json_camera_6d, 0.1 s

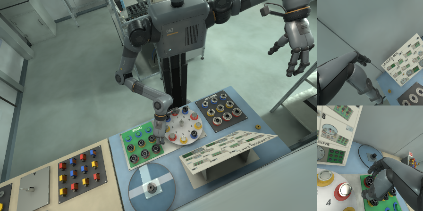R 27 184 897, 13 54 83, -27 83 -49, 53, tips 17 12 124, 27 82 125, 6 82 125, -13 40 67. L 453 -162 560, 14 54 83, -24 -80 55, 96, tips 17 13 122, 29 -106 123, 6 -107 125, -13 -40 67. Base. Camera 932, -14 -54 -83
{"right": {"position": [0.027, 0.184, 0.897], "rotation": [0.954, 0.158, -0.256, -0.270, 0.827, -0.493], "gripper": 0.053, "thumb": [0.017, 0.012, 0.124], "index": [0.027, 0.082, 0.125], "middle": [0.006, 0.082, 0.125], "ring": [-0.013, 0.040, 0.067]}, "left": {"position": [0.453, -0.162, 0.560], "rotation": [-0.961, 0.277, -0.021, -0.242, -0.797, 0.553], "gripper": 0.096, "thumb": [0.017, 0.013, 0.122], "index": [0.029, -0.106, 0.123], "middle": [0.006, -0.107, 0.125], "ring": [-0.013, -0.040, 0.067]}, "base": [0.000, 0.000, 0.000]}

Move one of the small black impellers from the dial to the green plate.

{"right": {"position": [0.082, 0.173, 0.895], "rotation": [0.954, 0.156, -0.257, -0.267, 0.830, -0.490], "gripper": 0.054, "thumb": [0.017, 0.012, 0.124], "index": [0.027, 0.082, 0.125], "middle": [0.006, 0.081, 0.125], "ring": [-0.013, 0.040, 0.067]}, "left": {"position": [0.453, -0.161, 0.560], "rotation": [-0.961, 0.277, -0.022, -0.242, -0.797, 0.553], "gripper": 0.096, "thumb": [0.017, 0.013, 0.122], "index": [0.029, -0.106, 0.123], "middle": [0.006, -0.107, 0.125], "ring": [-0.013, -0.040, 0.067]}, "base": [0.000, 0.000, 0.001]}
